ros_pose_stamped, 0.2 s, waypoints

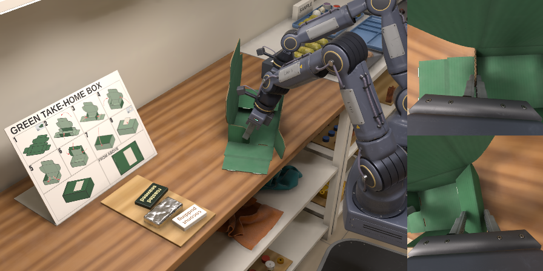R 536 -134 62, 24 23 -94, 18 -97 -19, 41. L 517 90 42, 37 7 -93, 14 -99 -1, 3. Base. Camera -60 1496 1065, 39 -73 -56, -89 -46 -1
right_pose: {position: {x: 0.5355, y: -0.1339, z: 0.0624}, orientation: {x: -0.982, y: -0.075, z: -0.132, w: 0.108}}
right_gripper: {position: 0.0409}
left_pose: {position: {x: 0.5166, y: 0.0898, z: 0.0418}, orientation: {x: -0.979, y: -0.069, z: -0.192, w: 0.020}}
left_gripper: {position: 0.0035}
base: {forward: 0.0000, left: 0.0000, turn_left: 0.000}

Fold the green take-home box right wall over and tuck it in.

right_pose: {position: {x: 0.5416, y: -0.1295, z: 0.0443}, orientation: {x: -0.975, y: -0.071, z: -0.204, w: 0.061}}
right_gripper: {position: 0.0259}
left_pose: {position: {x: 0.5158, y: 0.0837, z: 0.0427}, orientation: {x: -0.979, y: -0.055, z: -0.194, w: 0.011}}
left_gripper: {position: 0.0000}
